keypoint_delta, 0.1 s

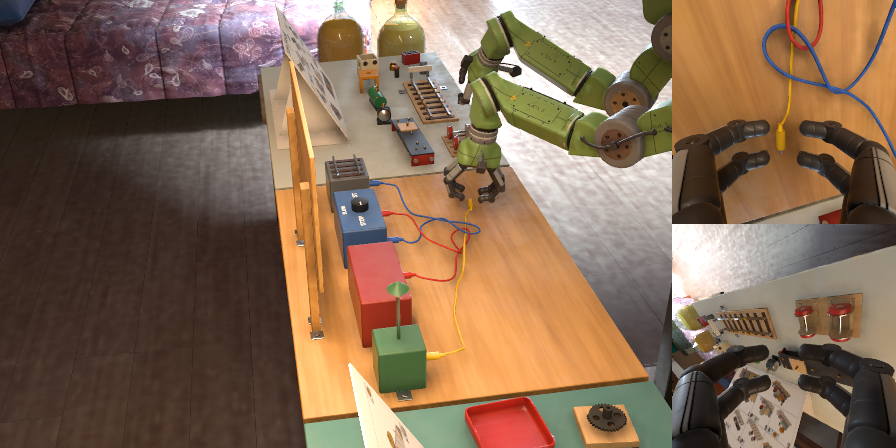R 284 822 1983, -24 79 57, -13 55 -82, 28, tips 18 -22 131, 18 22 130, -18 22 130, -18 -22 131. L 251 937 1651, -13 99 5, -98 -13 12, 28, tips 19 22 131, 18 -22 130, -18 -22 131, -18 22 130. Base. Camera 970, -3 51 86, 100 5 0

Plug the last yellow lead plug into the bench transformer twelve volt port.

R500500500t500500500i500500500m500500500r500500500 L486522502523507492524497490i500500500m500500500r500500500 B500500500
